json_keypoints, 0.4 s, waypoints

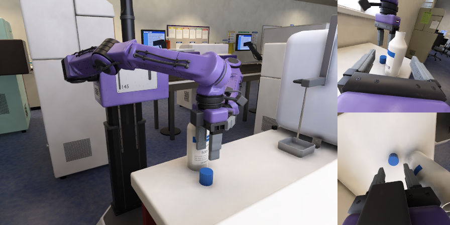R 639 -10 101, 0 0 -100, -99 11 0, 52. L 528 101 123, 50 -87 0, -87 -50 -1, 94. Camera 1033 -351 367, -83 47 -30, 50 87 -1
{"right": {"points": [639.0, -9.6, 221.1, 674.9, -13.9, 101.2, 603.4, -5.6, 101.1]}, "left": {"points": [468.1, 205.0, 122.2, 478.9, 72.6, 122.1, 577.5, 129.8, 123.0]}}

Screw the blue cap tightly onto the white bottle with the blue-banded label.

{"right": {"points": [640.9, -6.5, 219.8, 676.9, -9.2, 99.9, 605.1, -4.1, 99.8]}, "left": {"points": [504.6, 116.8, 121.6, 520.1, -12.9, 121.2, 609.3, 38.8, 121.8]}}
